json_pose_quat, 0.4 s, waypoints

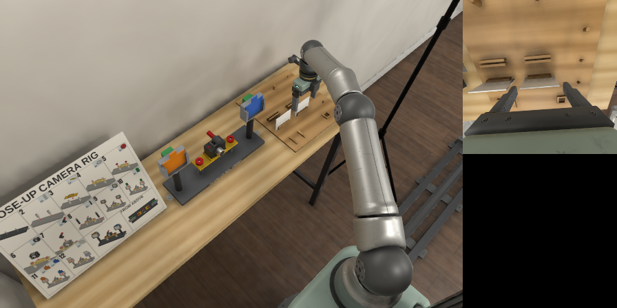R 598 -428 71, -7 0 -100, -2 -100 0, 95. Base. Camera 88 425 1060, 42 -39 -82, -67 -74 1
{"arm": {"position": [0.598, -0.428, 0.071], "rotation": [0.000, 0.999, -0.009, -0.037], "gripper": 0.095}, "base": [0.000, 0.000, 0.000]}

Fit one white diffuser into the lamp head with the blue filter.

{"arm": {"position": [0.598, -0.427, 0.071], "rotation": [0.000, 0.999, -0.008, -0.036], "gripper": 0.073}}
